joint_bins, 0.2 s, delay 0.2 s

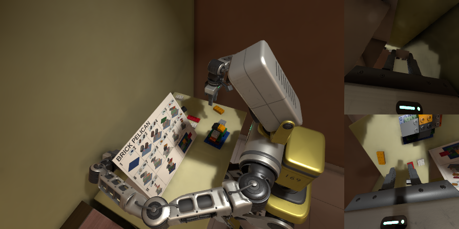R joints 99 56 -74 125 -72 106 -101, 330 -201 171, 0 0 -100, 11 99 0, 34. L joints 82 42 -85 49 -39 76 -86, 592 224 89, 11 -82 -57, 99 12 1, 31. Torso joints 247. Base. Camera 123 495 851, 38 -56 -73, -87 -49 -8

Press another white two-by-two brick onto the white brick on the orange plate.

128 128 128 128 128 128 128 79 131 133 137 118 137 144 123 0 128 128 128 128
